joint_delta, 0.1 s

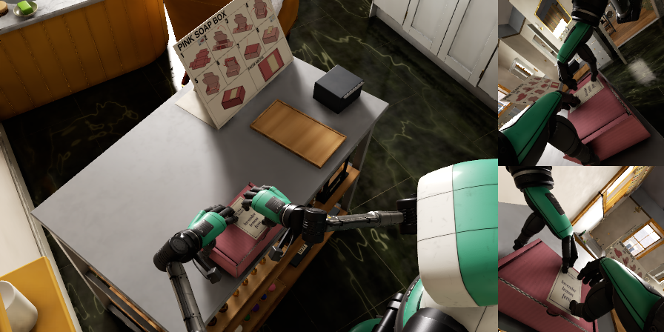R joints 39 15 -48 114 -19 -89 47, 547 -37 832, 36 -14 -92, 93 -3 37, 42, tips 15 18 124, 21 76 125, 4 75 125, -13 77 121, -27 78 110. L joints 71 33 -62 70 112 -62 -74, 593 58 804, 9 -30 -95, 1 95 -30, 96, tips 15 13 123, 21 -106 124, 4 -106 125, -12 -106 121, -28 -104 102. Torso joints 179. Base. Camera 172 475 1904, 36 -47 -81, -80 -60 -1

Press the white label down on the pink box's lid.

R497503497491498509505513t502487501i500500500m500500500r500500500l500500500 L509486488475486491502493t500500500i500500500m501512503r500500500l500501500 T499 B500500500
